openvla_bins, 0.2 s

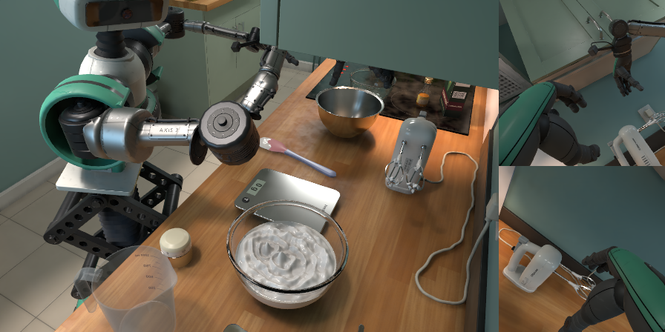R 240 -186 818, 21 84 51, 88 7 -48, 96, tips 15 -12 123, 21 105 125, 4 107 125, -13 107 122, -28 104 102. L 142 -328 1073, 58 72 -38, -21 58 79, 60, tips 15 -9 125, 24 -84 126, 6 -84 125, -10 -40 66, -22 -39 60. Base. Camera 632, 0 -80 -61

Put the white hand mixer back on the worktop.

done
